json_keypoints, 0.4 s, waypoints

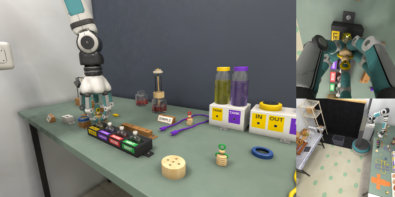R 354 -225 65, 0 0 -100, 69 -72 0, 17, tips 0 -17 145, 15 -5 145, 10 13 146, -10 14 145, -16 -6 145. Base. Camera 50 -743 249, 72 66 -21, 66 -75 -5
{"arm": {"points": [354.4, -224.9, 184.8, 341.1, -211.4, 64.8, 367.1, -238.4, 64.7], "thumb": [0.0, -16.5, 145.4], "index": [15.4, -5.5, 145.4], "middle": [10.2, 13.1, 145.5], "ring": [-9.9, 13.7, 145.2], "little": [-15.9, -5.6, 145.4]}, "base": [0.0, 0.0, 0.000]}

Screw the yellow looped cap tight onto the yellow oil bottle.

{"arm": {"points": [354.4, -225.1, 182.9, 354.8, -213.8, 62.9, 352.9, -237.0, 63.0], "thumb": [0.0, -7.3, 141.1], "index": [3.9, 1.2, 138.4], "middle": [1.6, 3.4, 139.4], "ring": [-3.8, 2.4, 138.8], "little": [-3.8, -3.6, 139.1]}, "base": [-0.2, 0.4, 0.000]}
